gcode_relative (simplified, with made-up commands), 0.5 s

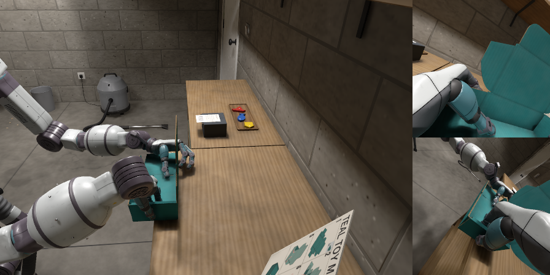R 731 -261 900, 18 -4 -98, 3 100 -3, 12, tips 24 50 153, 30 83 157, 5 82 156. L 828 -27 897, 37 -85 -38, -92 -26 -31, 55, tips 23 9 153, 29 -54 143, 6 -80 154. Base. Camera 835 -928 1568, 8 85 -51, 100 -9 1

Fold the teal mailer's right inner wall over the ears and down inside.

T1 G91 G1 X0.0 Y0.0 Z0.0 A0.0 B0.0 C0.0 S0.1
T1 M100 (thumb) -0.7 -1.3 0.9
T1 M100 (index) 0.4 -3.8 -0.1
T1 M100 (middle) 1.7 -4.5 -1.6
T2 G91 G1 X0.0 Y0.0 Z0.0 A0.0 B0.0 C0.0 S71.1
